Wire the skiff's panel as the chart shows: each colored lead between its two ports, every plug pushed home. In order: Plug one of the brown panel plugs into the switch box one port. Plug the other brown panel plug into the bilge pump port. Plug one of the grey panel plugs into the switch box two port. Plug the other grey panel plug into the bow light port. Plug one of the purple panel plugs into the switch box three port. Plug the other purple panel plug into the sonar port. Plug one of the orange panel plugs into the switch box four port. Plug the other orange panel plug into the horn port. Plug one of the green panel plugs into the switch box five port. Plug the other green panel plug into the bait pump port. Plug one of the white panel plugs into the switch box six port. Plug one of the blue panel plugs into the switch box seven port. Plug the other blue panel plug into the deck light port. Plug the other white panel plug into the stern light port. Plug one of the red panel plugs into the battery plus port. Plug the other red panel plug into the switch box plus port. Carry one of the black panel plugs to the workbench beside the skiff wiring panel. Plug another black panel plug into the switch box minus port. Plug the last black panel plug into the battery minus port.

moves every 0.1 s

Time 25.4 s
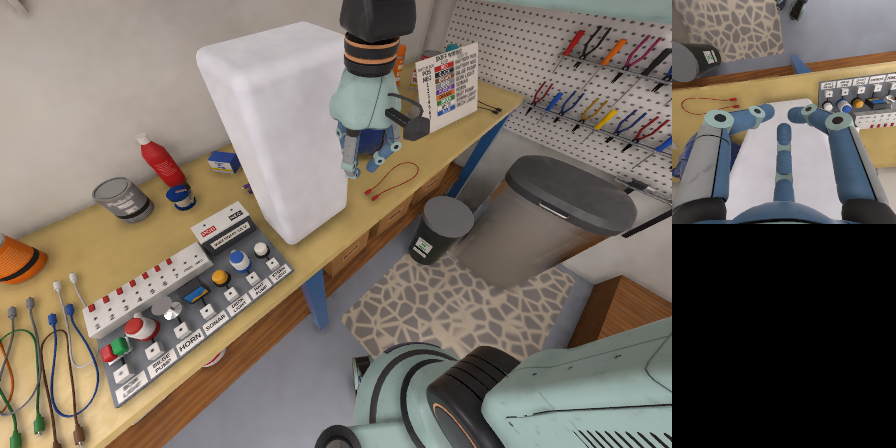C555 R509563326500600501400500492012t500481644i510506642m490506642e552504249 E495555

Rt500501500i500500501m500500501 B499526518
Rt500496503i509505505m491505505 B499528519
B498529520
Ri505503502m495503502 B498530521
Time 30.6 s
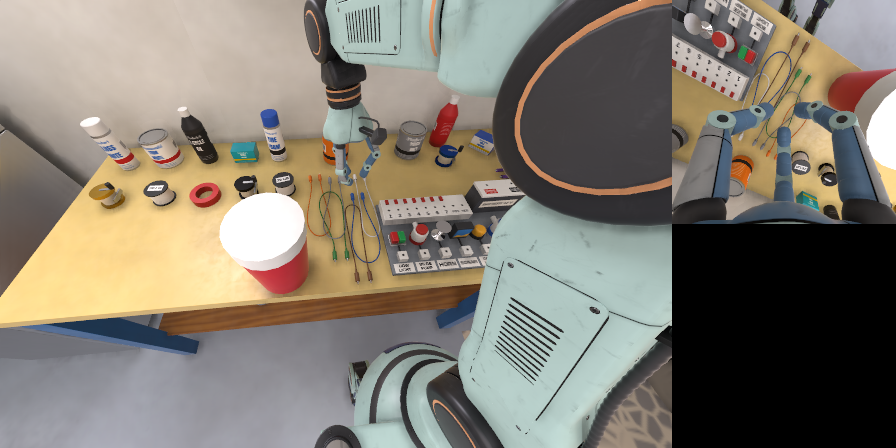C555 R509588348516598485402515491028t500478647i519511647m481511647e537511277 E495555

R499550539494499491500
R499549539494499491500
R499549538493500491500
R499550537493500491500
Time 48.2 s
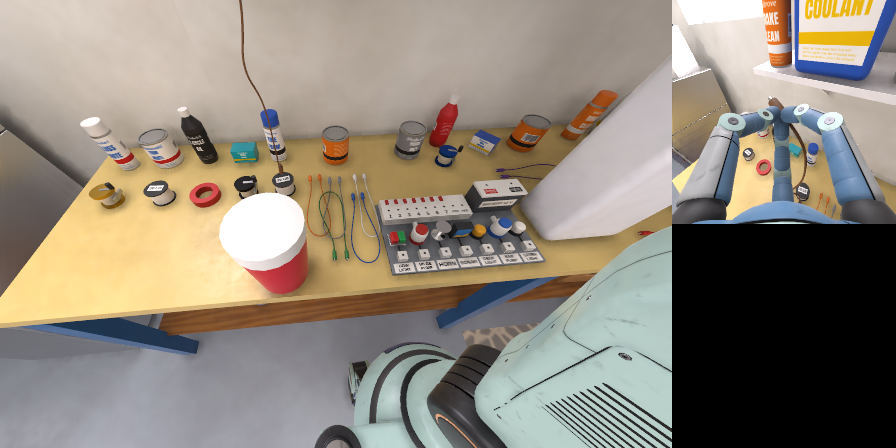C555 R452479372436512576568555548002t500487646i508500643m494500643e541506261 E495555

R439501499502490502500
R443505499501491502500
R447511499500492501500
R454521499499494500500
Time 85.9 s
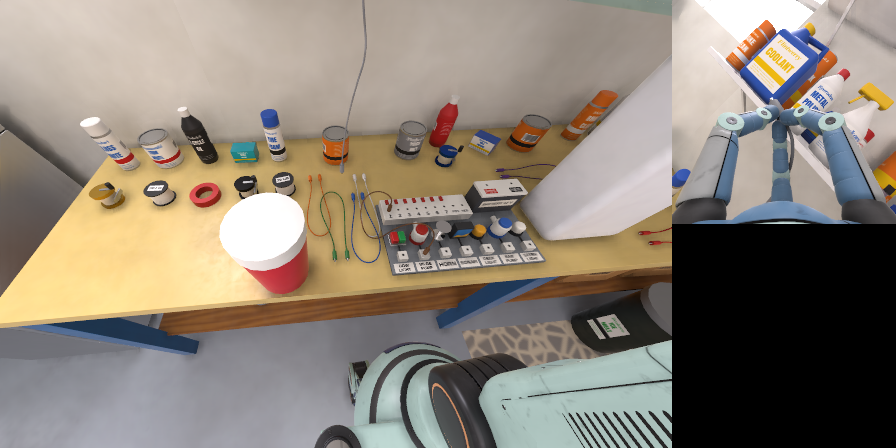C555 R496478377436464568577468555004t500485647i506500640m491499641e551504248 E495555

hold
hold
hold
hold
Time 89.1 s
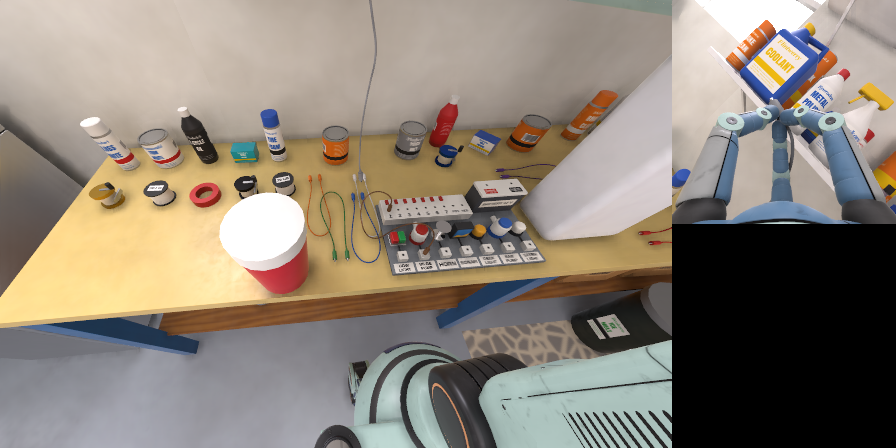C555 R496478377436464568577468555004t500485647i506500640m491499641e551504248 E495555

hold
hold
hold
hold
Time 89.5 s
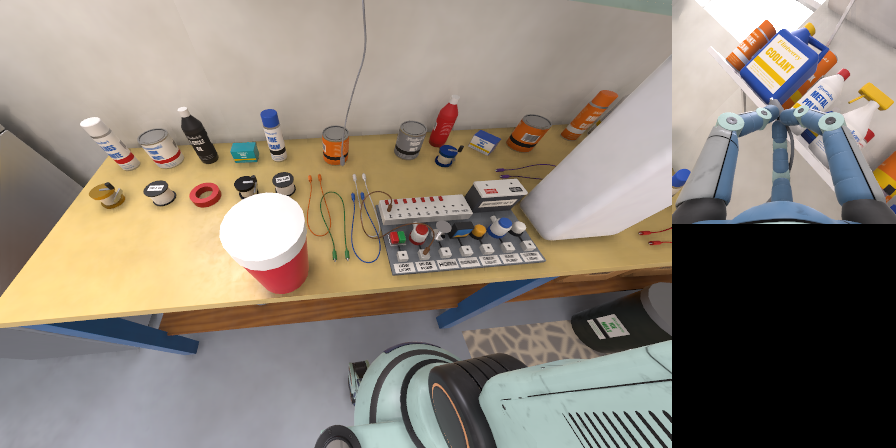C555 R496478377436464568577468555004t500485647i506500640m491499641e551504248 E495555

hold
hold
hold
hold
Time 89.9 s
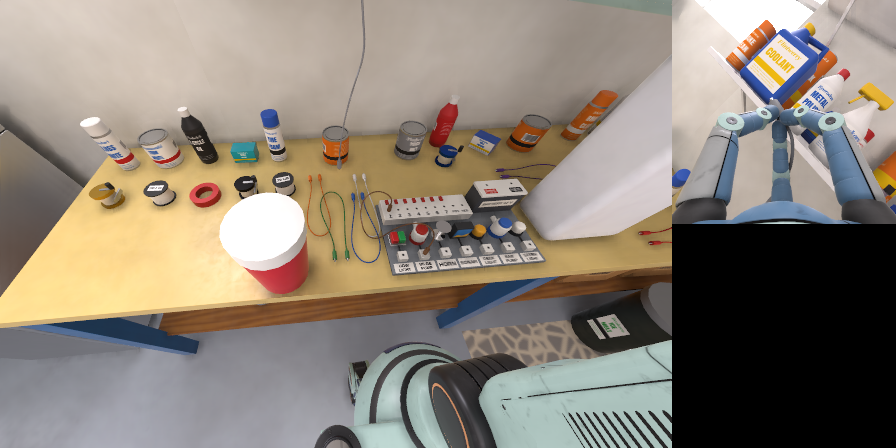C555 R496478377436464568577468555004t500485647i506500640m491499641e551504248 E495555

hold
hold
hold
hold
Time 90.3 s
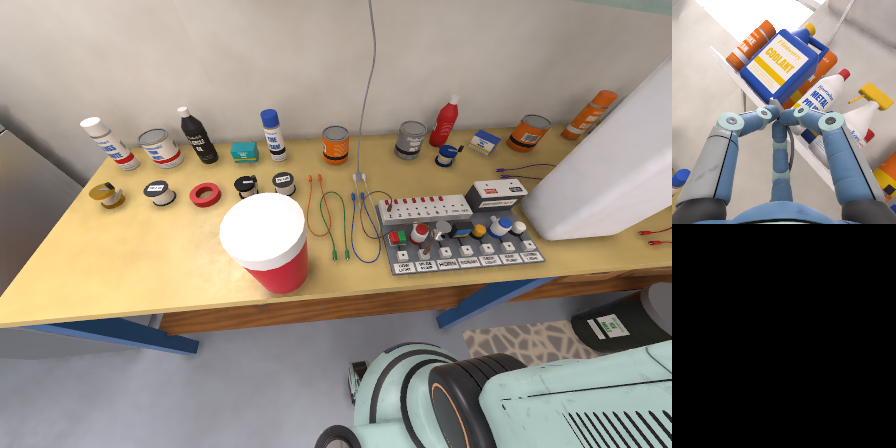C555 R496478377436464568577468555004t500485647i506500640m491499641e551504248 E495555

hold
hold
hold
hold
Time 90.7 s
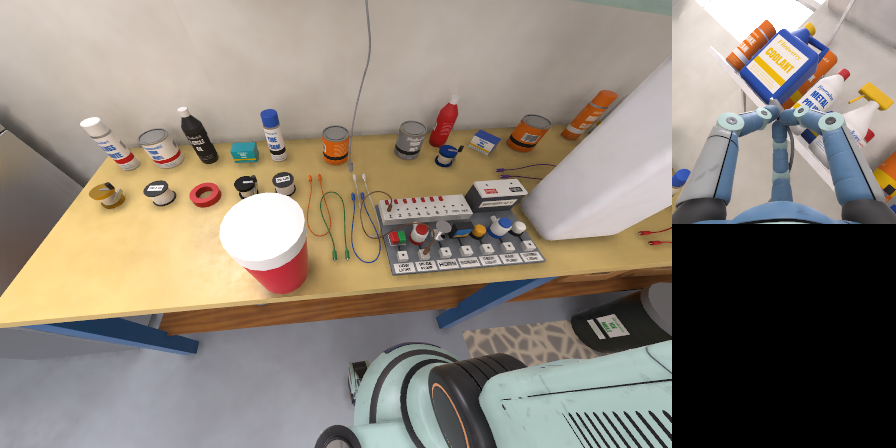C555 R496478377436464568577468555004t500485647i506500640m491499641e551504248 E495555

hold
hold
hold
hold
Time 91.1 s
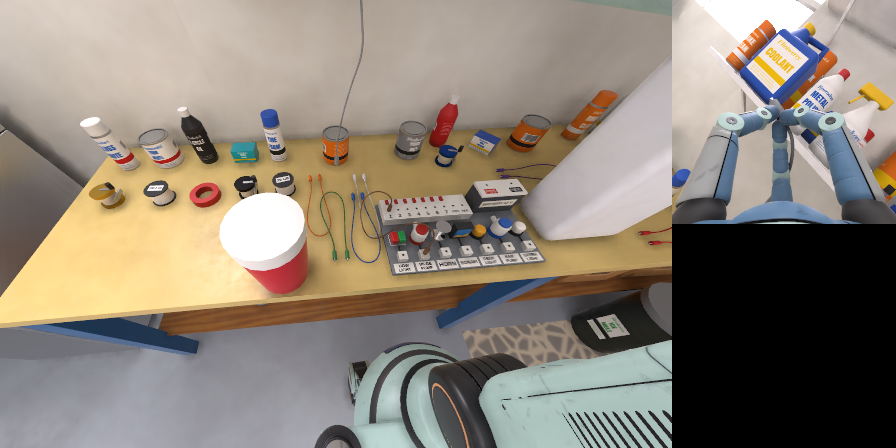C555 R496478377436464568577468555004t500485647i506500640m491499641e551504248 E495555

hold
hold
hold
hold
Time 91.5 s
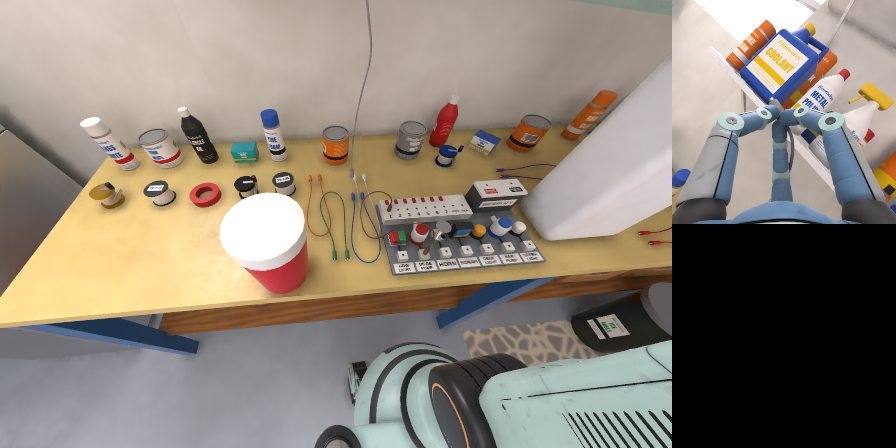C555 R496478377436464568577468555004t500485647i506500640m491499641e551504248 E495555

hold
hold
hold
hold
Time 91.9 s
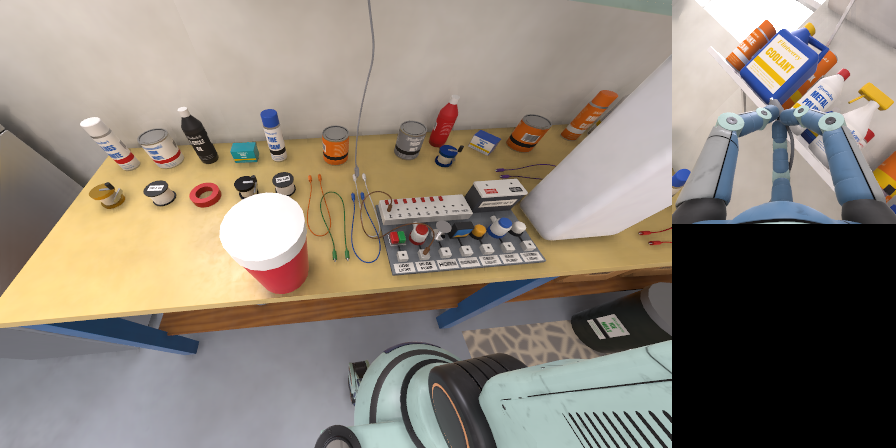C555 R496478377436464568577468555004t500485647i506500640m491499641e551504248 E495555

R496500500500499500500
R492500499500498500500
R485500498500497500500
R479500498500495501500
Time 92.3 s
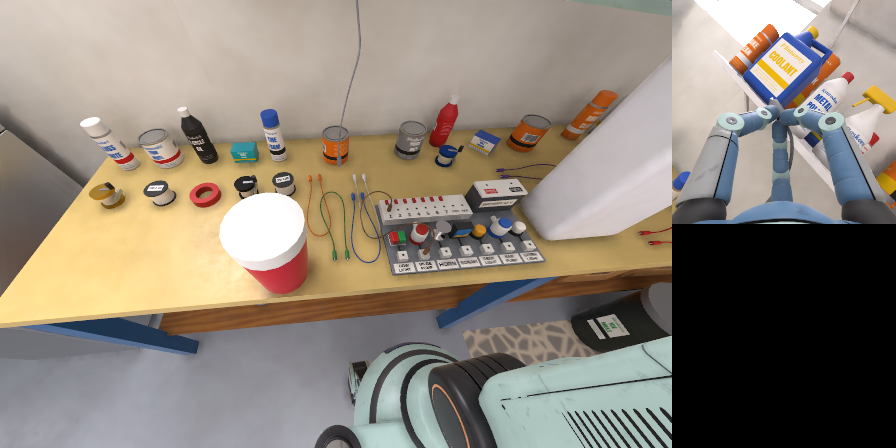C555 R492478376434464567576468557004t500485647i506500640m491499641e550504249 E495555

R471500497500494501500
R465500496500493501500
R459500495501491500500
R456500495501490500500
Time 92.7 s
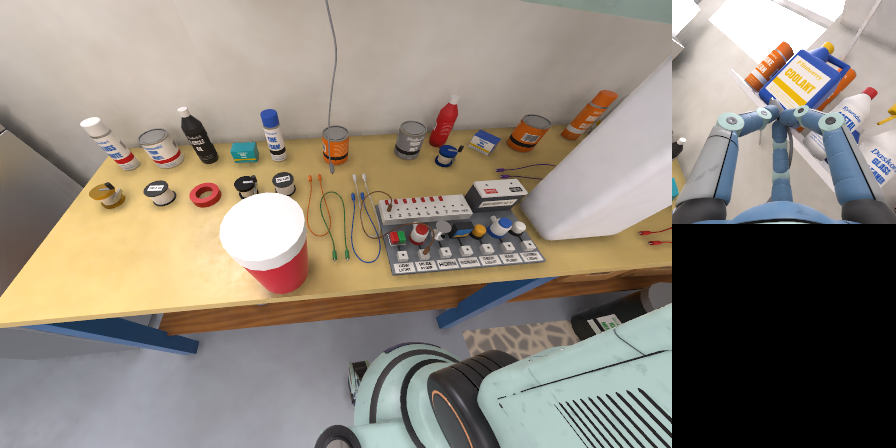C555 R477478374428463559569469565004t500485647i506500640m491499641e549504254 E495555

R455500495500490501500
R454500495500491501500
R454500495501491501500
R455500494501491501500
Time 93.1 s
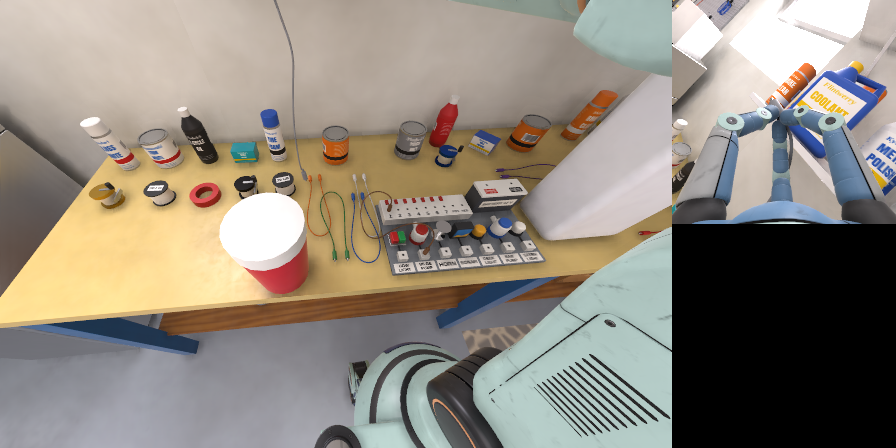C555 R457478372421462549560470574004t500485647i506500640m491499641e544506263 E495555

R455501495501491501500
R455501495502492501500
R455504495502492501500
R458507495500493501500
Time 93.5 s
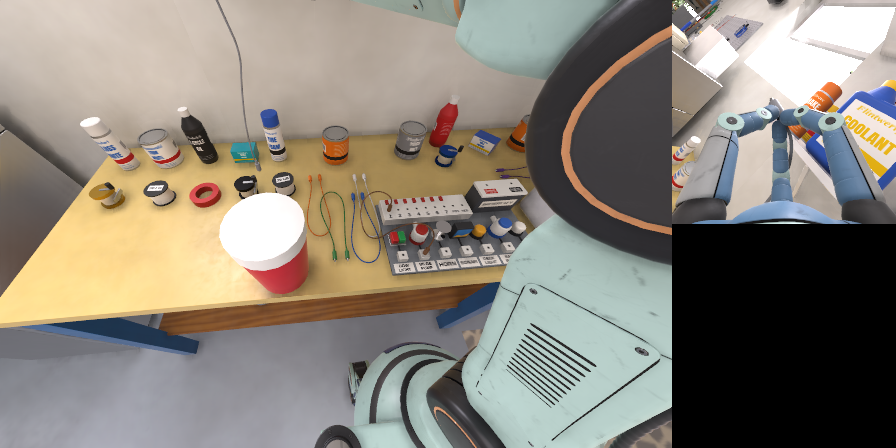C555 R437478369417460538551469580004t500485647i506500640m491499641e536510272 E495555

R464516496498494500500
R469525496497495498500
R475535496495495496500
R479545497493496495500
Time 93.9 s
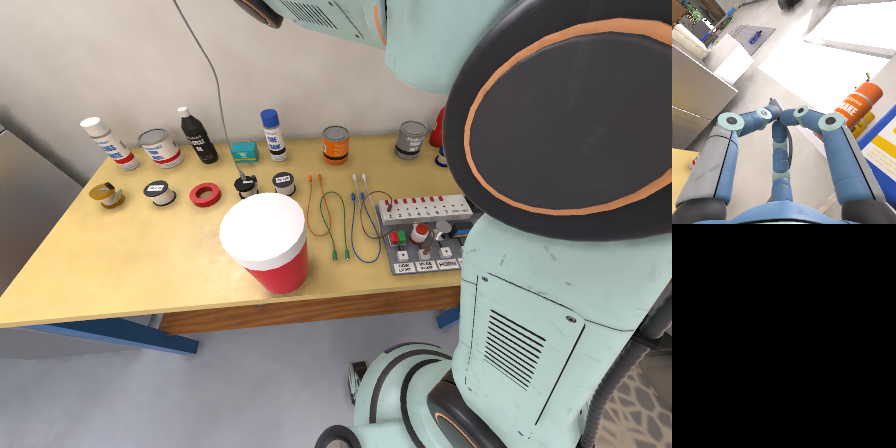C555 R423489368413464533544472586004t500485647i506500640m491499641e529513277 E495555

R484554497491497493500
R490559498491498492500
R499558499491500491500
R507556499493501491500
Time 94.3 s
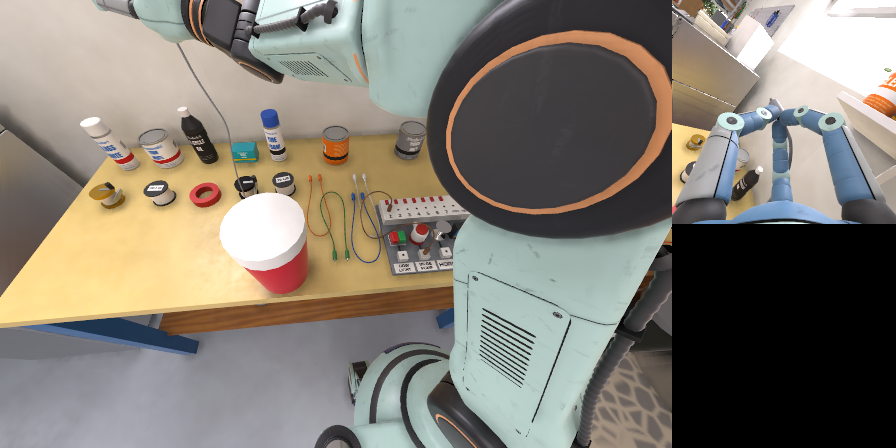C555 R418514367409478535539479590004t500485647i506500640m491499641e528513277 E495555

R518550499497501489500
R528546500501501487500
R540540501506502485500
R549536501510502483500
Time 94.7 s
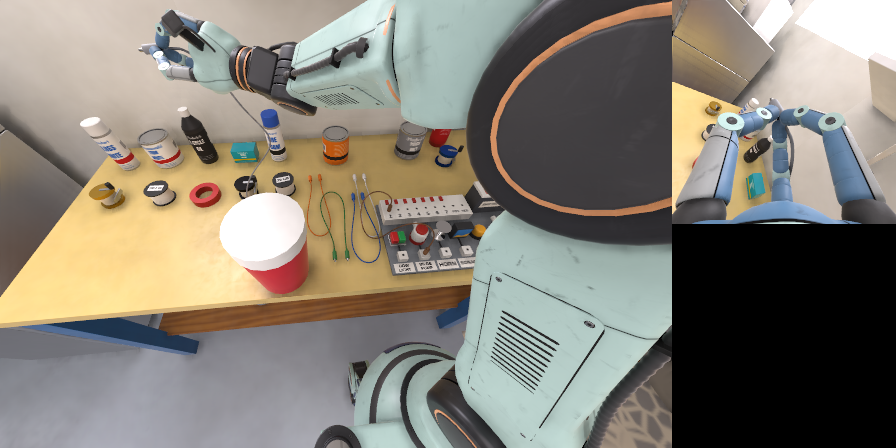C555 R430535367407494537537471588004t500485647i506500640m491499641e534511275 E495555

R554533501514502480500
R556532501517501479500
R556532502518499478500
R557532503518498477500
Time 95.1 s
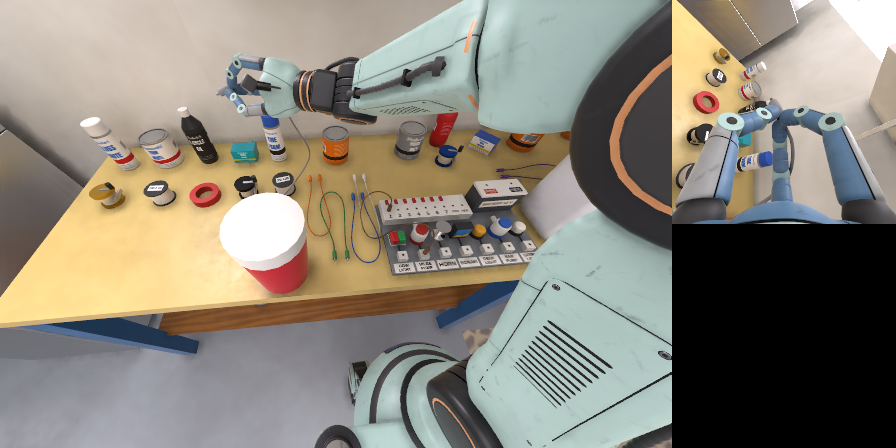C555 R454550368409513540525441577004t500485647i506500640m491499641e542508269 E495555

R557531502517498478500
R557531502516497478500
R557532502515495477500
R556532503514495477500
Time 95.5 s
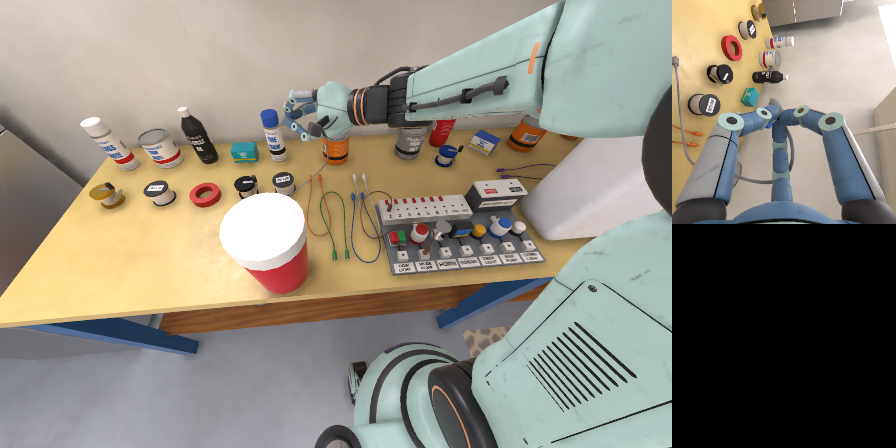C555 R479565368415532541499420560004t500485647i506500640m491499641e547506266 E495555

R557533503512494478500
R556532503511493479500
R557532503510492478500
R557532503509491478500
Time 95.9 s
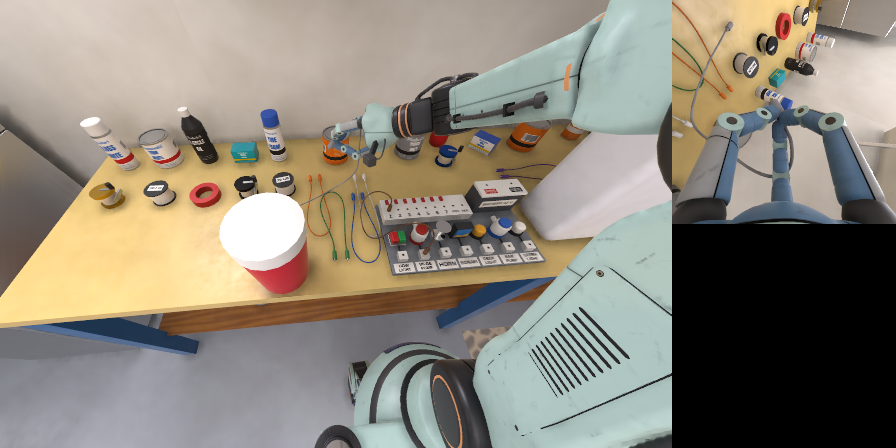C555 R504579369424551540467416544004t500485647i506500640m491499641e551507267 E495555

R556532503508489479500
R556533504507488480500
R555535504505487480500
R552538504503485481500
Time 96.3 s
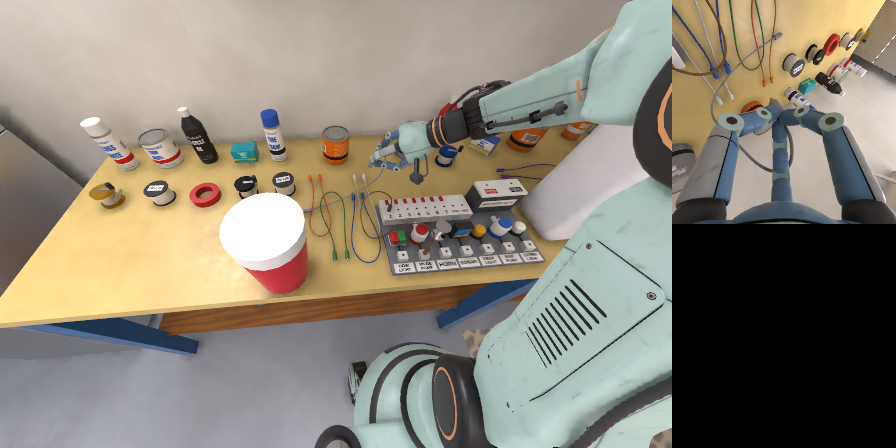C555 R528595369434568533438426527004t500485647i506500640m491499641e555509274 E495555

R548542504501485484500
R542546504499487487500
R534547503497489490500
R526545503496491493500
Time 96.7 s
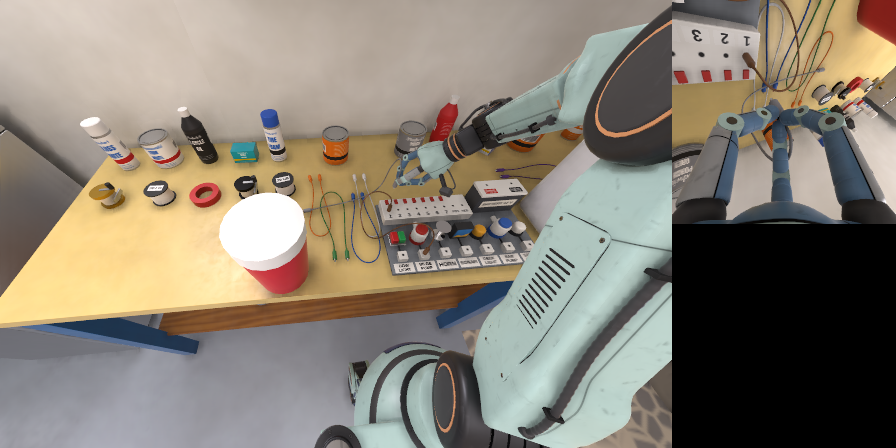C555 R547614370443580520421440513004t500485647i506500640m491499641e561516288 E495555

R518539502495494496500
R511532501495498498500
R505522501497500499500
R502515500498500500500
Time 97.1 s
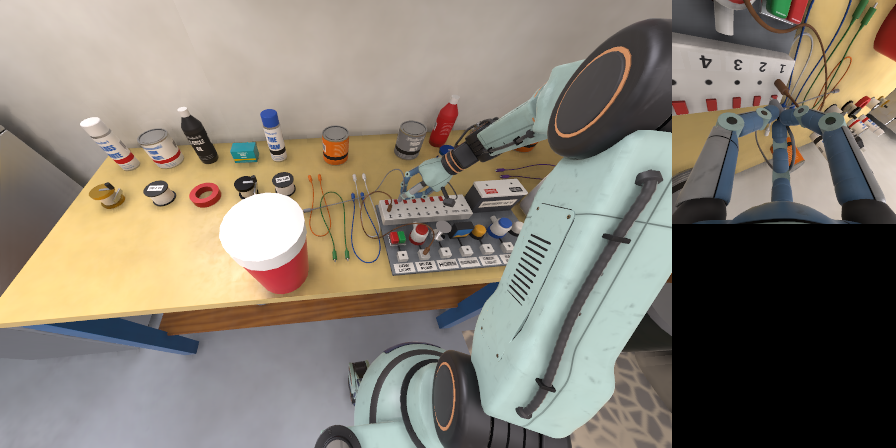C555 R552629370445582512419443513004t500485647i506500640m491499641e566523298 E495555

hold
R500502500
hold
hold
hold
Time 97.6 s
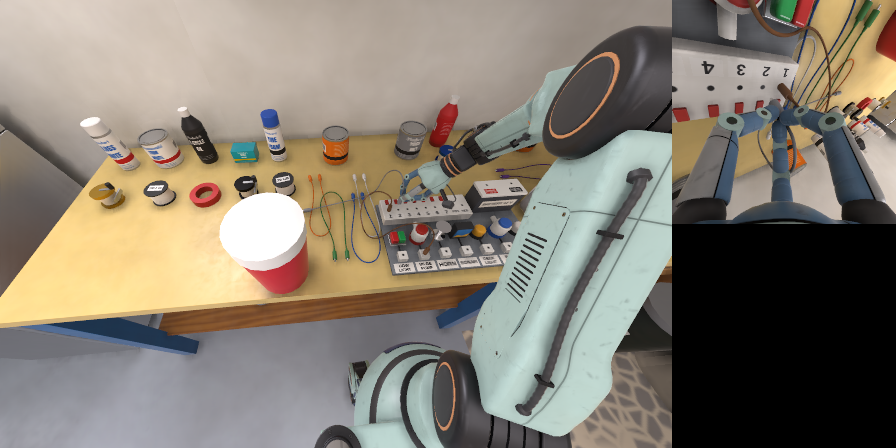C555 R553630370445582511419443513004t500485647i506500640m491499641e566524299 E495555

hold
hold
R502504498
R503508497
R503511496500500499500
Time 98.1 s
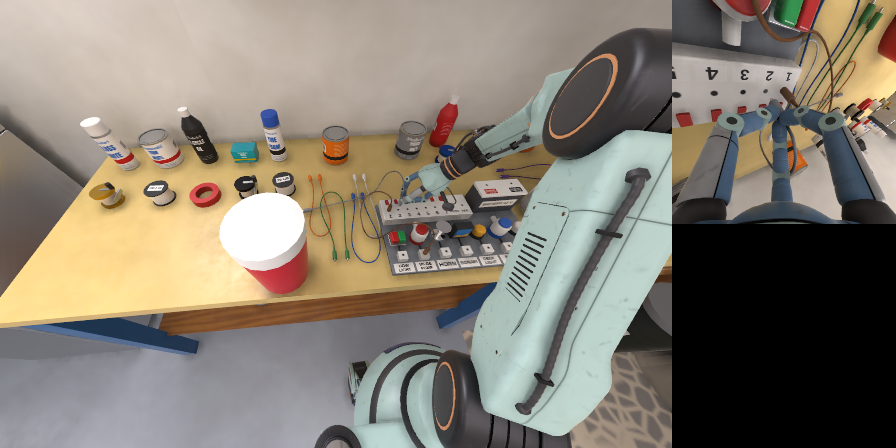C555 R553633370445583511418444513004t500485647i506500640m491499641e566525300 E495555

R503511496
R501507498
R499504501
R498503502
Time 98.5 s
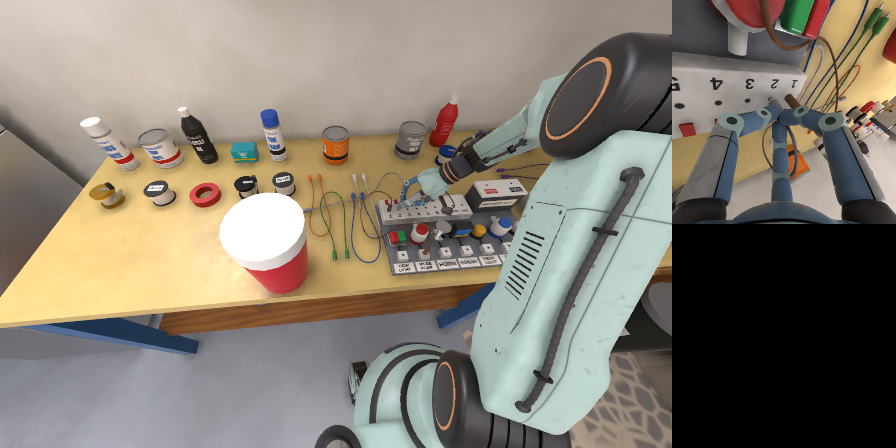C555 R554636369445583511418444513004t500485647i506500640m491499641e567526301 E495555

R498502502
R499502501
R499503501
R500504500
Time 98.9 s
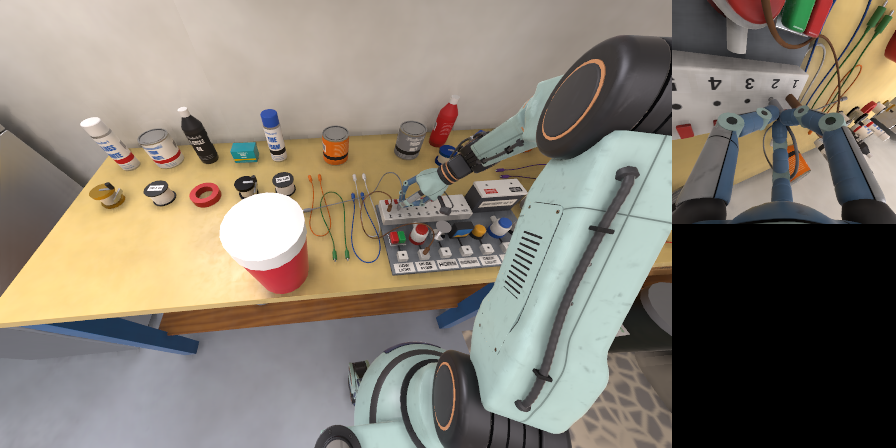C555 R553637370445583511418444513004t500485647i506500640m491499641e567526302 E495555

R500505499
hold
Rt500499500
R500503500t500498499
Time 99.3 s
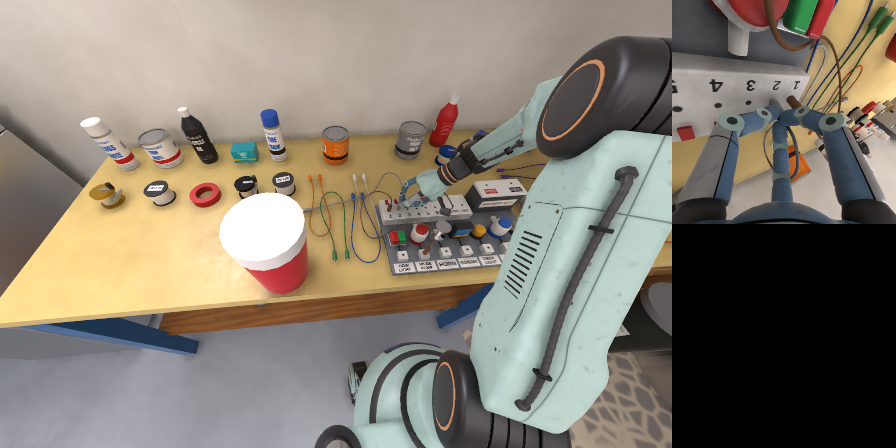C555 R553637370445583511418444513004t500485647i506501640m490500641e567526302 E495555

Rt500497499
hold
Rt500500499
Rt500501500
hold
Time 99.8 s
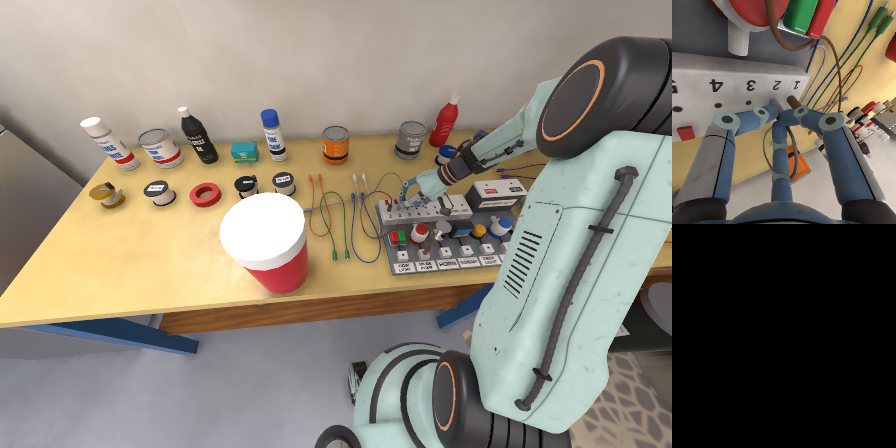C555 R553637370445583511418444513005t500483646i506500640m490499641e567526302 E495555

R499504500
R499506500
R500508499
R500509499
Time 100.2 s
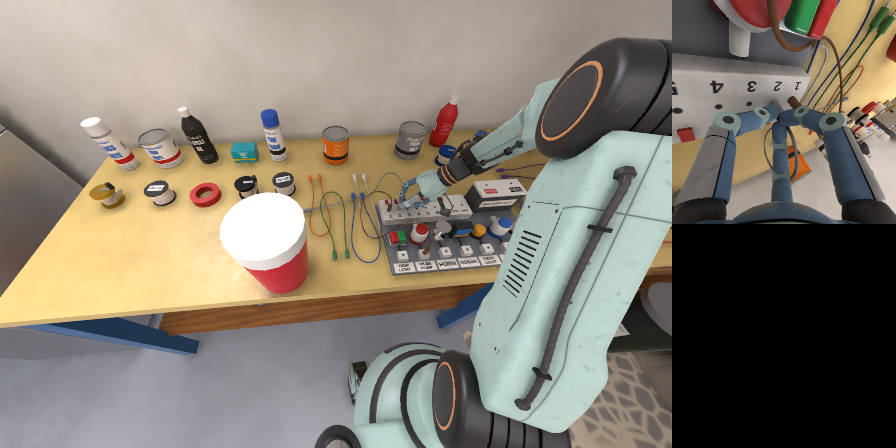C555 R554638370445583511418444513005t500484646i506500640m490499640e567527302 E495555

R500509499
R499508499t500501500
hold
hold
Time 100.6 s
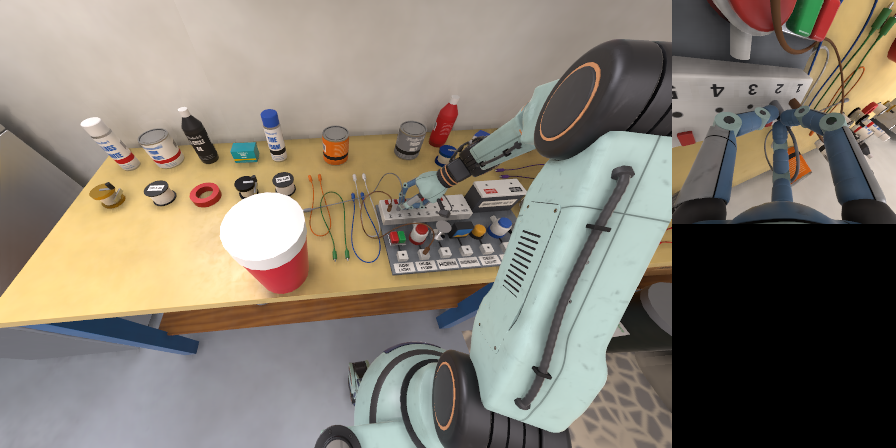C555 R553639370445583512418444513005t500484647i506501640m490500640e567527303 E495555

Rt500501501
Rt500502501
Rt500503501
hold
Rt500499499
Rt500498498
Ri488495492m512498494
Rt500492500i515512508m488511507
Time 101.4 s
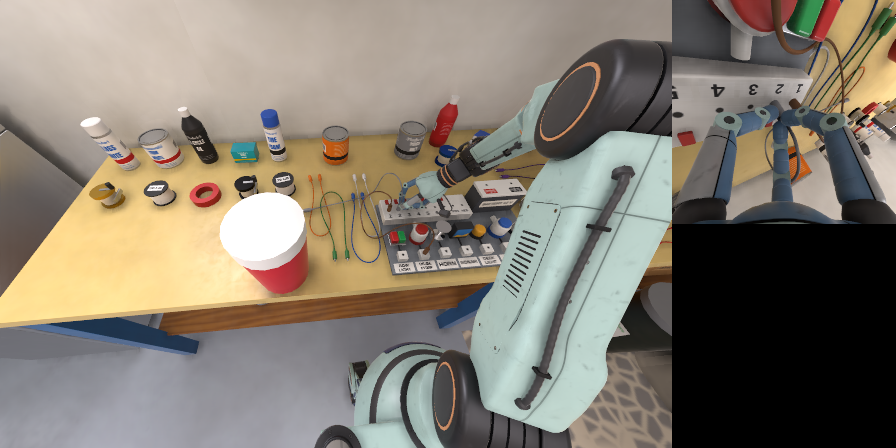C555 R554639370445583512418444513005t500484646i506501640m490500640e567527303 E495555

Rt500494501i518514509m486513508
Ri521515509m484515509
R499500500t500499500i509506503m491509504
Ri499499499m500501500
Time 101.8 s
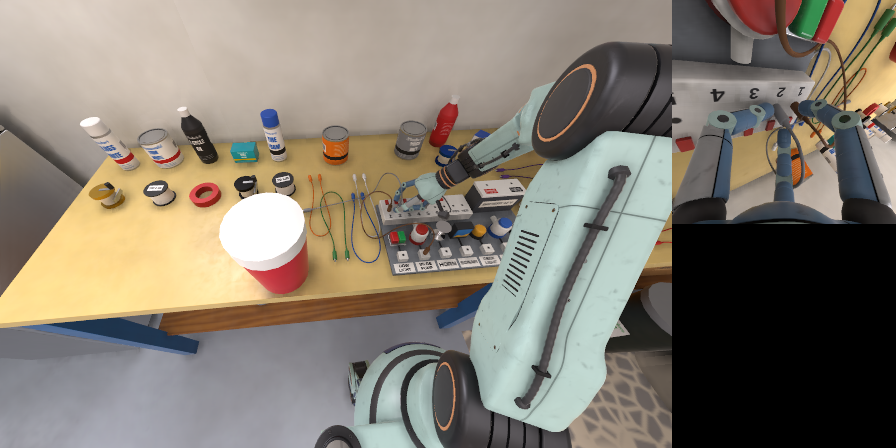C555 R553640369445583511418444513036t500478647i524515649m476515649e568528303 E495555

R501497499i495496498m504497498
R502495499m505496498
R503492499
R507486499
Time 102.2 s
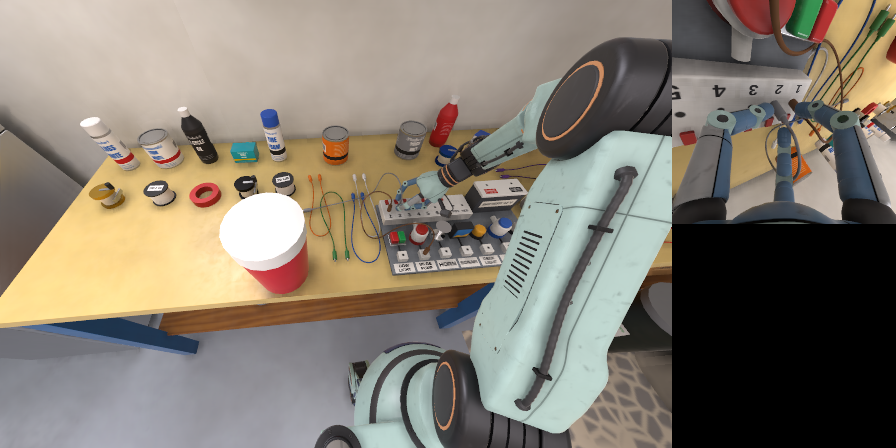C555 R554638369445583511418444513029t500478646i520511647m480512647e567526302 E495555

R511478498501499500500
R511471498503495500500
R509467498506490500500
R503467500510484500500
